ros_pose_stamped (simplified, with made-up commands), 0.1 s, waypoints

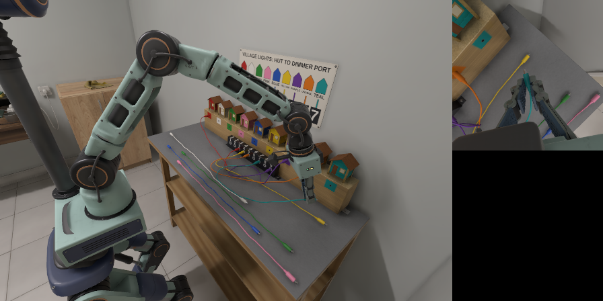R 552 -355 130, 29 -18 -94, -50 -87 1, 11. Base. Camera 51 -600 598, 49 69 -53, 82 -57 2
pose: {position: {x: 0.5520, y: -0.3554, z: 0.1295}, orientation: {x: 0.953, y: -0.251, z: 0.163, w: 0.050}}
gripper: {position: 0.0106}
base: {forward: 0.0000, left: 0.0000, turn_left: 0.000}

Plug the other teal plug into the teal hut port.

pose: {position: {x: 0.5881, y: -0.3559, z: 0.1295}, orientation: {x: 0.979, y: -0.116, z: 0.167, w: 0.023}}
gripper: {position: 0.0000}
base: {forward: 0.0002, left: 0.0005, turn_left: 0.000}
